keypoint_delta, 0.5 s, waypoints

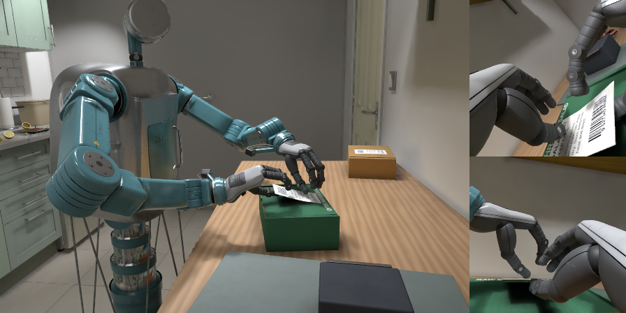R 102 264 839, 82 43 38, 57 -69 -45, 24, tips 15 26 125, 21 65 125, 4 65 125. L 174 264 843, 25 85 -47, -40 53 75, 26, tips 15 -26 125, 21 -67 125, 4 -67 125. Base. Camera 1230, -1 21 98, 100 4 0

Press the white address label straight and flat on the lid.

R500500500502497497497503501t499500499i500500501m500500500 L498511499499502505503498499t500500500i500500500m500500499 B500499500
